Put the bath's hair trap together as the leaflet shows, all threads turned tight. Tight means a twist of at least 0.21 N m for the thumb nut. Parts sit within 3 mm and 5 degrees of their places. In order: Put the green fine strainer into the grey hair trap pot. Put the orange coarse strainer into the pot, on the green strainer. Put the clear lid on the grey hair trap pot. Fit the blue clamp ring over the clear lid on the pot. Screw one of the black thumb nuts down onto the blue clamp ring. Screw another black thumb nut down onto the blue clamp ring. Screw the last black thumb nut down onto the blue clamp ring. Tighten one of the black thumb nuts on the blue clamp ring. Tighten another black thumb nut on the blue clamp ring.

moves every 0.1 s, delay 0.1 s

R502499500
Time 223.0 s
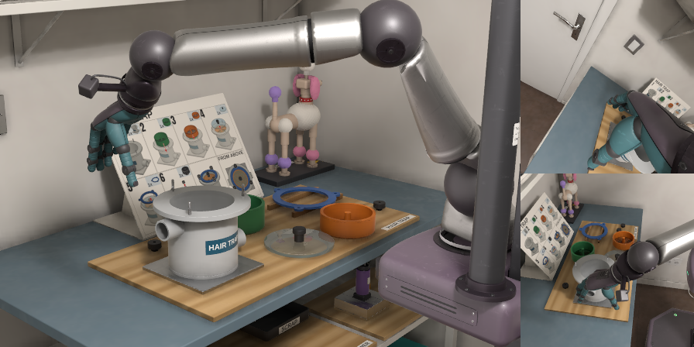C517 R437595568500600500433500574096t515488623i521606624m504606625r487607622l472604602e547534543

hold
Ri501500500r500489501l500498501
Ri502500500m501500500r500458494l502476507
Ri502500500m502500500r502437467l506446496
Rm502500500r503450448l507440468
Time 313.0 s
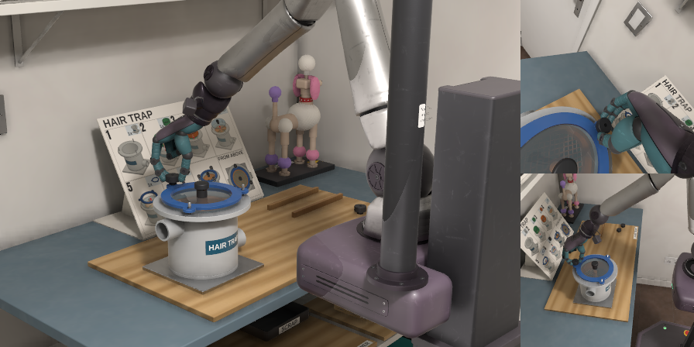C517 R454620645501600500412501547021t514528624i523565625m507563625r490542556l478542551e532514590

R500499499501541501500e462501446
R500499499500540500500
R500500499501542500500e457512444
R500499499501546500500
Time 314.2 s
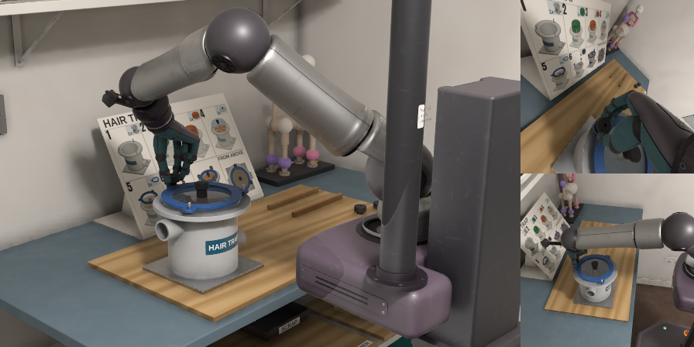C517 R454620644500600500569500573021t515528624i523565625m507563625r490542556l478542551e488542554

R501499500500573500500t505513496i499494498m499495498r500501500
R501499500500573500500
R501499500500570499500
R502499500499551499500
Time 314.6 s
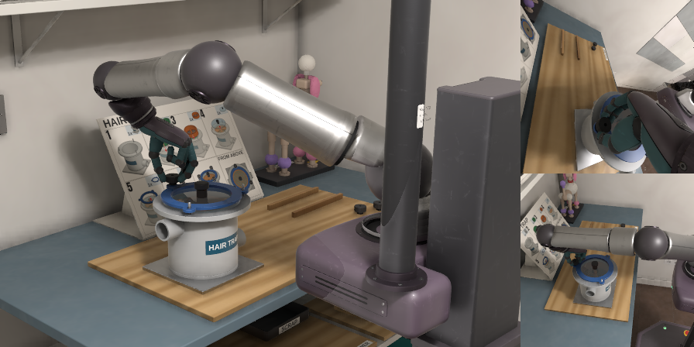C517 R454620644499600501600501502021t516529624i523566625m506563625r490543556l478542551e480555571

R503499501499530499500
hold
hold
hold
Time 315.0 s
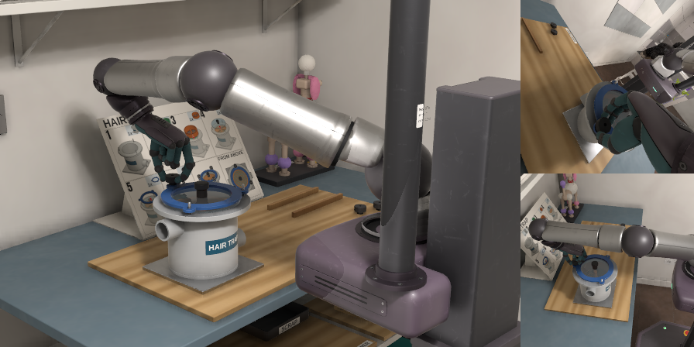C517 R454620644500600500597500477021t516528624i523565625m506563624r490543556l478542551e479558578

hold
R502498501500496500500t501506498i500497499m500498499
R502498501500488500500t500501500i500501500m500500501
R502499501500469501500t500498500i500502500m500502500
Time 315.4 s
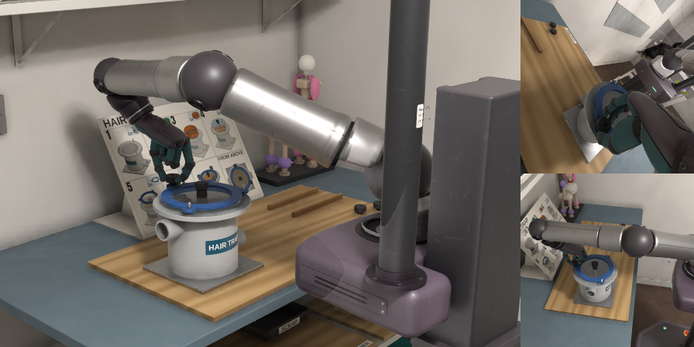C517 R454620644500600500598499481023t516527624i523566625m506563625r490543556l478542551e479558577

R502499501500451501500t500496500i500504500m500504500
R502499500501437500500t500496500i500504500m500505499
R502498500501431500500i500502500e519466441
R502498500501429499500i500501500m500504500r500499502l500499501
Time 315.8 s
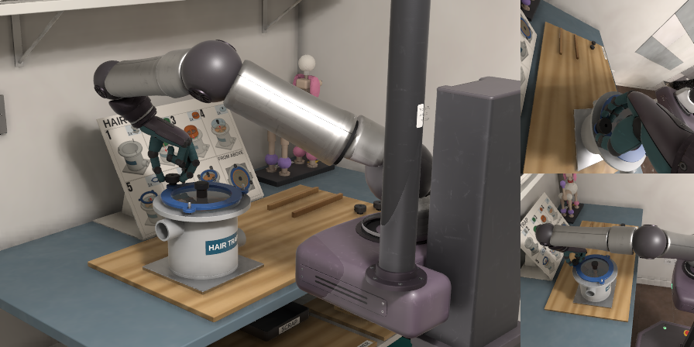C517 R454620644499600500592501538031t516523624i523570625m505568624r490543556l478542551e482549562

R502499501501428499500t499499500i500501500r500500504l501498505
R501499500501428499500m501502501r500499503l500499503
R501500500501428500500r500498506l501499505
R500499499501428500500r500498505l500499504
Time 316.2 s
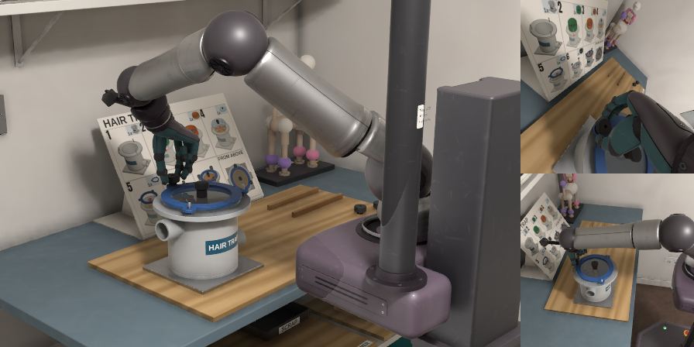C517 R454620645500600499538500592034t515522624i523571625m506571625r490541561l478540555e494535552

R501500499500429500500m500501500r500499505
R500500499500435501500l500499502
R501499499500441501500
R500497499501447502500l501500501e554470558
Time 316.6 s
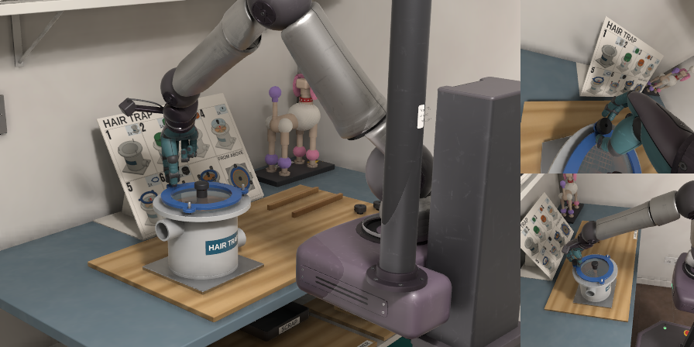C517 R454621644502600499467502594035t515522624i523571625m506572625r490540565l478539559e511519563

R500496499501453502500
R501496500501458502500e545486555
R501496501501461501500e541493553
R501496501500461501500e538498551
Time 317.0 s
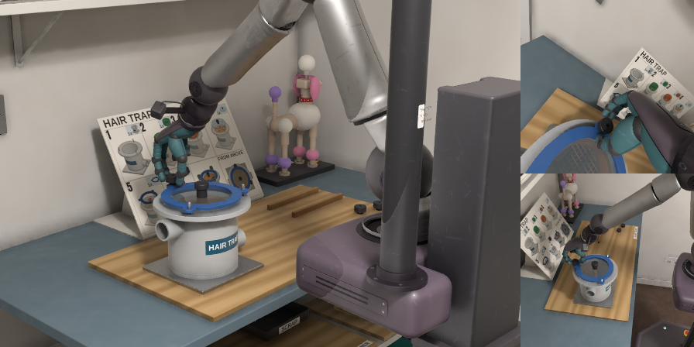C517 R454621644502600500426501567035t515522624i523571625m506572625r490540566l479539559e526514580

R501496501500459501500e535503551
R501497500499457502500e532508552
R500497500499452502500
R500497500499445502500
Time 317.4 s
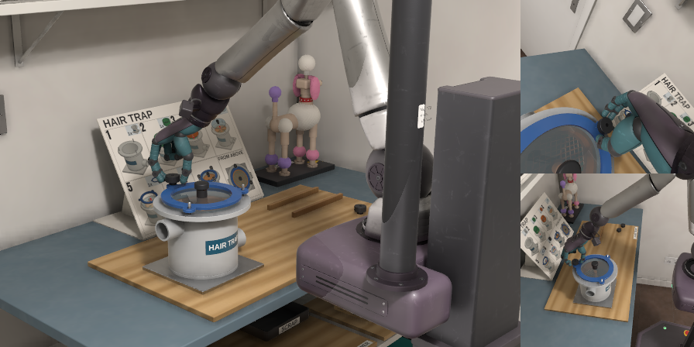C517 R454621644502600501404502527035t515522624i523571625m506572625r490540566l479539559e536515596

R500497500499437502500
R501497500499431502500
R501498500498429501500
R502498501498428500500
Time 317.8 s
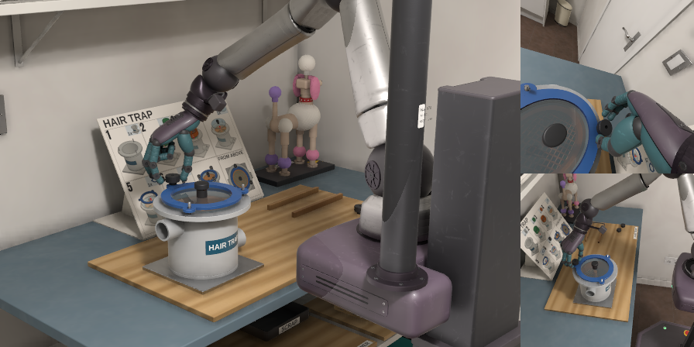C517 R453620644500600501410501457035t515522624i523571625m506572625r490540566l479539559e539525614

R503499501499428500500
R503499501499428500500e461548533
R503500500499429499500
R503500500499429499500
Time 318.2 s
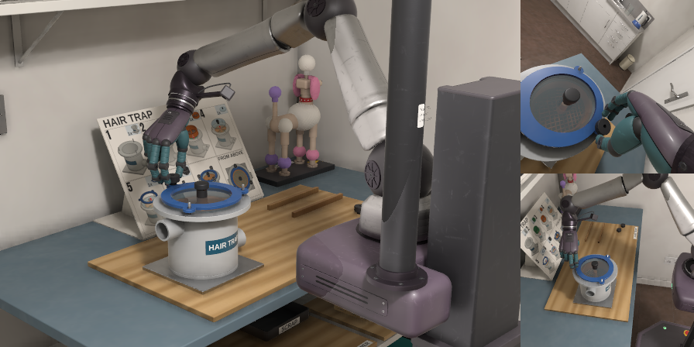C517 R453620644499600501467501406035t515522624i523571625m506572625r490540566l479539559e529539625

R503500499499428498500
R503500500500428498500
R503499499500435498500
R502499499500455498500
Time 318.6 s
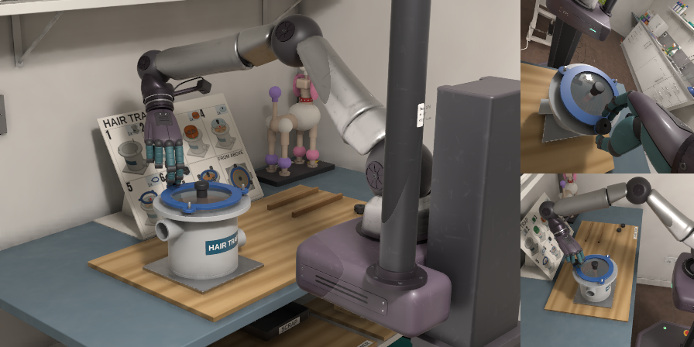C517 R454620644499600501542501409035t515522624i523571625m506572625r490540566l479539559e514550626

hold
R502499500500491499500
hold
hold
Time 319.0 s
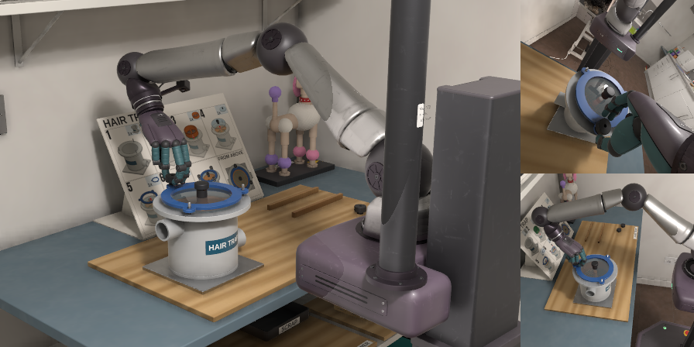C517 R454620644500600500560500420035t515522624i523571625m506572625r490540566l479539559e511552624

Rt500502500i500499500m500498500
Rt500505500i500496500m500495500
hold
Rt500504500i500496500m500495500
Rt500499500i500496500m500496500
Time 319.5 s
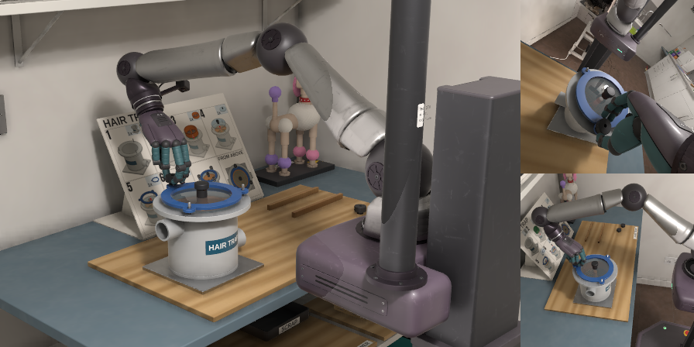C517 R454620644500600500561500420027t515525624i523568625m506568625r490540566l479539559e511552624

Rt500502500i500501500m500499500
Rt500507499i500499500m500499499r500500499l500500499
Rt501513497i500496499m500497498r500500497l500500497
Rt501514496m500496498
R502499499500516500500t501514496i499494498m500494498r500500497l501500497
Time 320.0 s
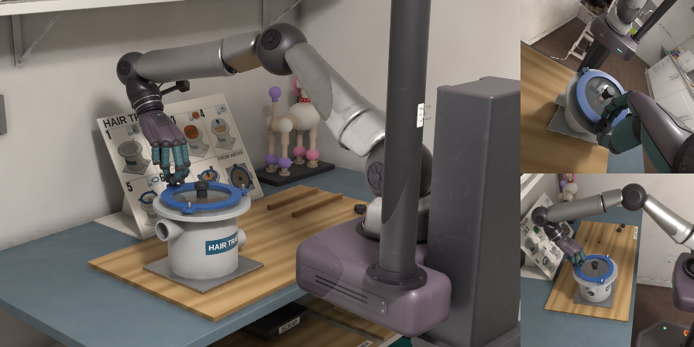C517 R454620644500600500560500420023t515527624i524566625m506565624r490540564l479539557e511552624

R502499499500537500500r500500497l501501498e522496512
R502499500499557500500l501501498
R502499500499568500500r500500497l500500498
R501499500499572500500l500500498
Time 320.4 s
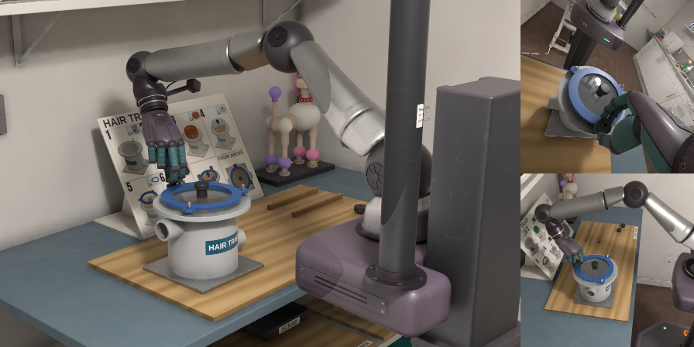C517 R454620644500600501526501404021t514528624i523565625m506563624r491540561l479540555e519548628

R501498499499574500500t503514497r499501497l500500498
R501498499499574501500
R501499499500575501500
R501499499500574501500r500501499l500501499
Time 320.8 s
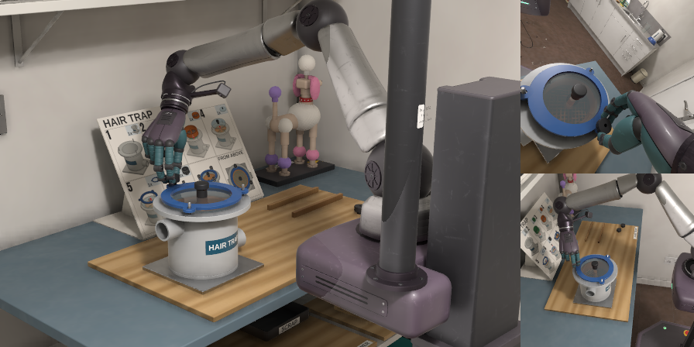C517 R454620644501600500450501413022t514528624i523565625m506563624r490541558l479540552e535535624

R501499499500574500500
R501499500500574500500
R501499500500574500500t504515496r500501499l500501499
R501499500500568501500
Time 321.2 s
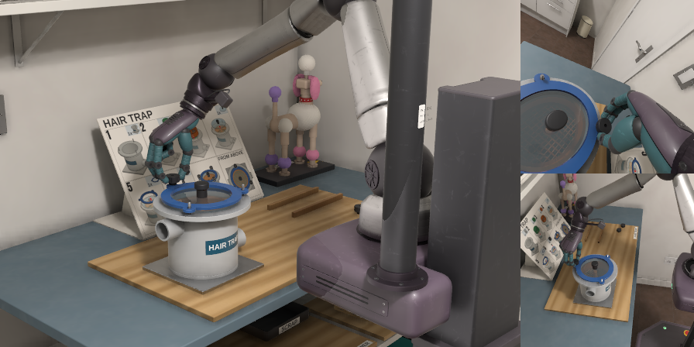C517 R454620644502600500403502476022t514527624i523565624m506563624r490542557l478541552e541521609

R501499499501560501500
R501499499501553501500
R501499499501548501500
R501499499501544501500e464494444
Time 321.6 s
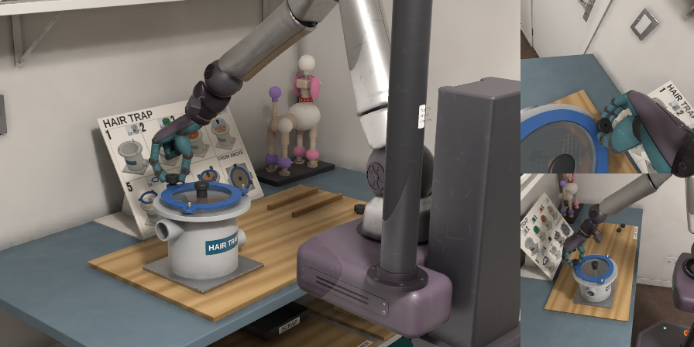C517 R454621645502600499408502540021t514528624i523565624m506563624r490542556l478542551e533514591

R501499499501541501500
R501499499501539501500e462504448
R501499499501541500500e459509447
R501499500501545500500
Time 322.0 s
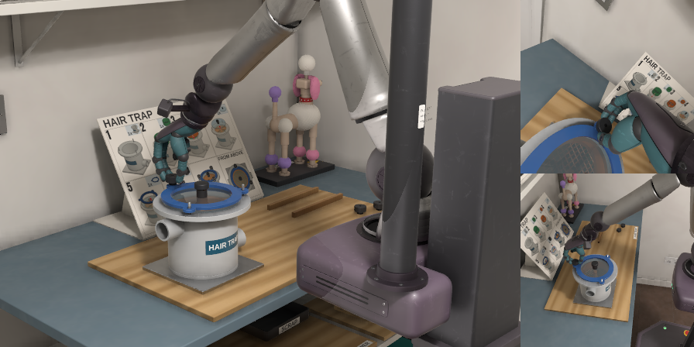C517 R454621644500600499435501576021t514528624i523565625m506564624r490542556l478542551e522515575

R501499500501549500500
R501499500502556500500e447534445
R501498500502563499500
R501498500502569499500
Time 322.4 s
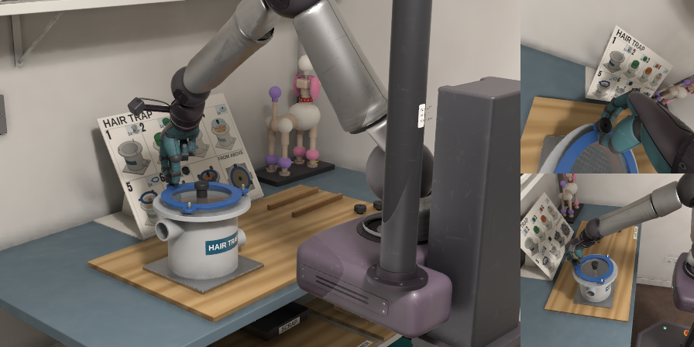C517 R454621644500600498483502599021t515528624i523565625m506564624r490542556l478542551e506523558

R501498500502573499500
R501499500501574499500
R501499500501574500500t505514496i499494499r499501500
R501499500501574500500
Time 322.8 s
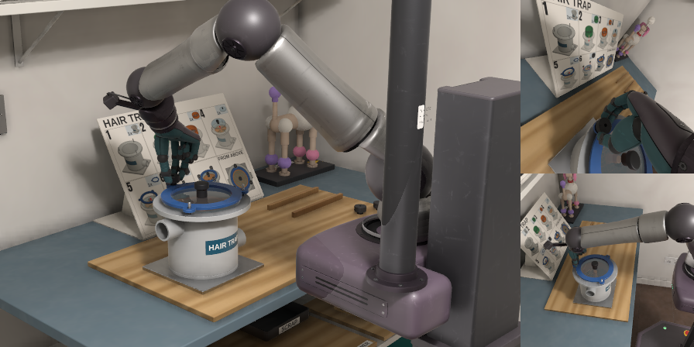C517 R454620644500600499558501582022t515528624i523565625m506564624r490542556l478542551e490540555

R501499500500573499500
R501499500500573499500
R502499500499572499500
R502499500499556499500
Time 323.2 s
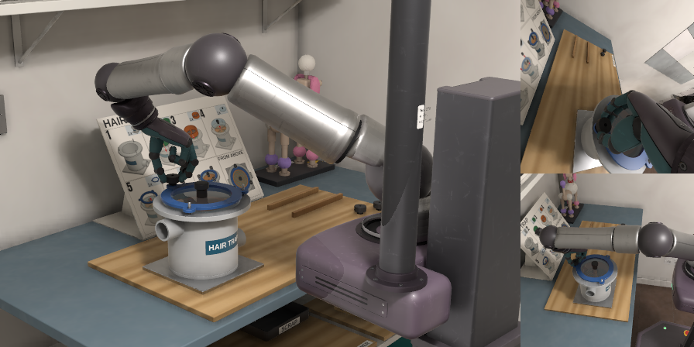C517 R454621644500600500599500516021t515529624i523566625m506564624r489543556l478542551e480554571

R503499500499534499500
hold
hold
R503499501
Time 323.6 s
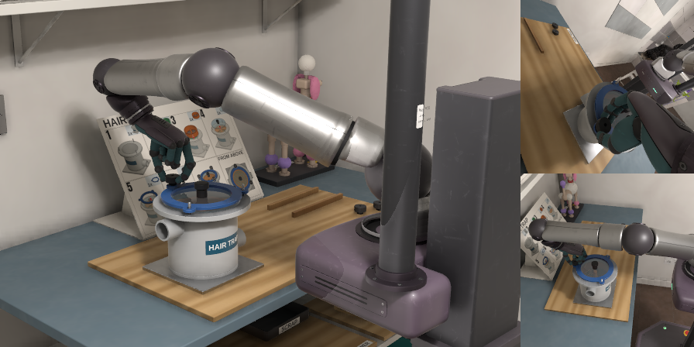C517 R454621644501600500597499478021t516528624i523566625m506564624r489543556l478542551e480557579

hold
Rt502513496m499496499
R503499501500499500500t501508498i500496499m500497499
R503499501500494500500t500501500i500499500m500499500
R503499501500483501500t501498500i500502500m501502500
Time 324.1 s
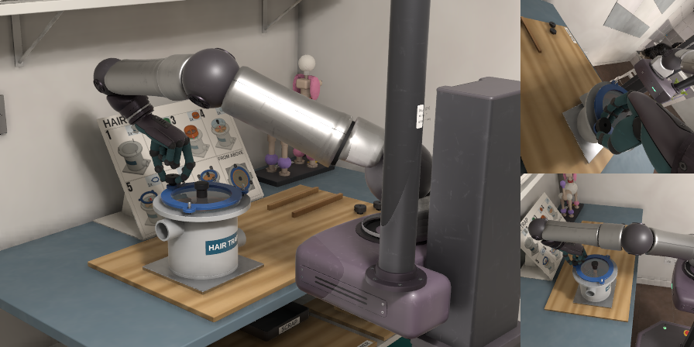C517 R454621644501600499598499478023t516527624i524566625m506563624r489543556l478542551e480557579

R502499501500463501500t501497500i500504500m500504500
R502499501501445501500t501496500i500505500m500505500
R501499500501432500500t500497500
R501498500501427500500m500503500r500499502l500499502e524460442
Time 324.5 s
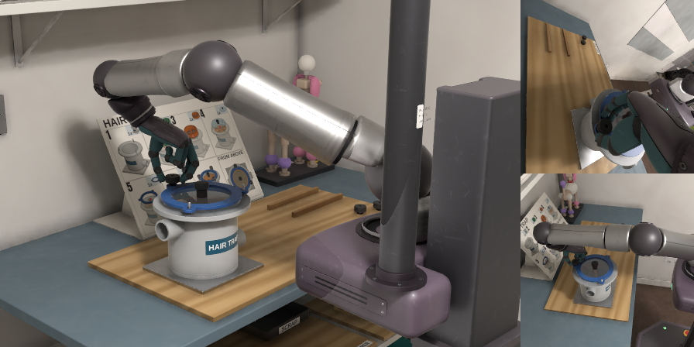C517 R454621645499600500596501526032t517523624i523571625m506568625r489543556l478542551e482550567

R501498500500425499500t499499500m500503500r501498504l500499503
R502499500500424499500r500498507l501498506
R501499500501424500500t499499500m500502501r500499505l500499504
R501500499501424500500r500500503l500500503
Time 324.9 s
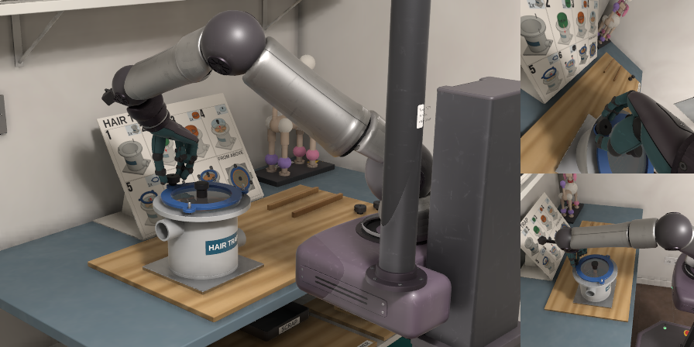C517 R454620645500600499546501589034t516522624i523571625m506571625r490541563l478540556e493535554

R501500498501424501500t499500500r500500502l500500502
R501500498500428501500r500500502
R500499498500438501500r500500502
R500497499501448502500l501500501e551471551
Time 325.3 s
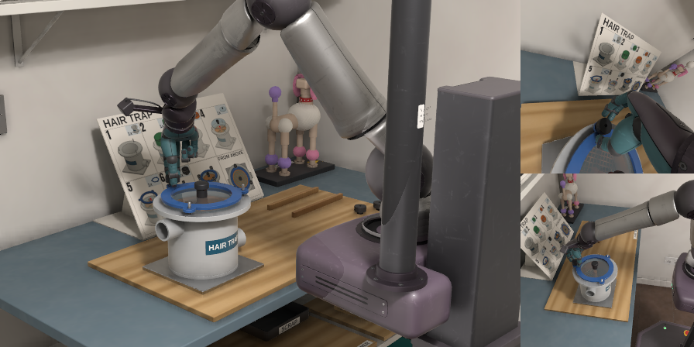C517 R454621645501600498470502595035t515522624i523571625m506572626r490541565l478540558e511519564

R500497499501454502500r500499501e546480551
R501497499501458502500
R501497500501460501500l500499501e542492553
R501496501500462501500e539497552
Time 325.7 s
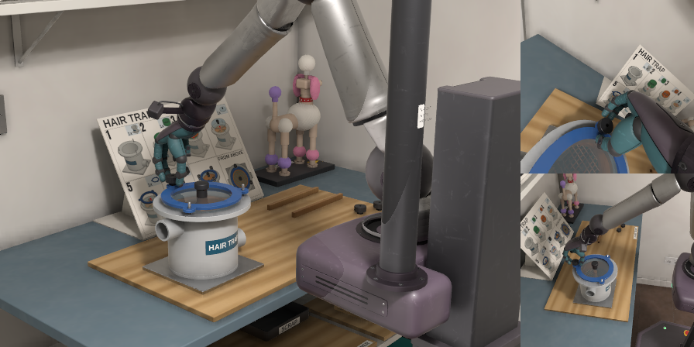C517 R454621644502600499429502570035t515522624i523571625m506572626r490540566l479540559e525514580

R500496501500463502500e534501548
R500496501500471502500
R501497500500482502500
hold
